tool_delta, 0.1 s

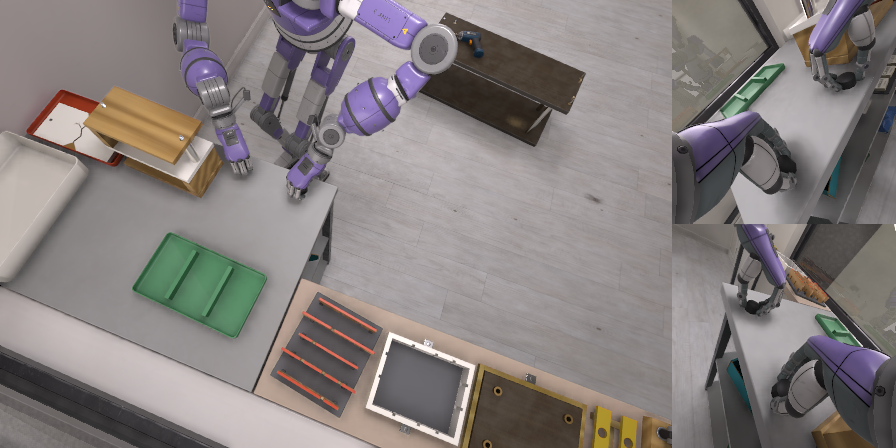R -244 946 551, 0 100 0, 36 0 -93, 24, tips 16 26 125, 21 65 126, 4 66 126, -13 62 121. L -74 946 474, 0 100 0, 75 0 66, 24, tips 15 -27 125, 21 -65 125, 4 -66 126, -13 -63 121. Base. Camera 1721, 3 94 35, 100 -3 0

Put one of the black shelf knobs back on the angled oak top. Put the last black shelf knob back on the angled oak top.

R500500501500500500484t501517494i500495497m501497497r500502500 L499500501500500500484t501484495i500503498m500502498r500498500 B500500500
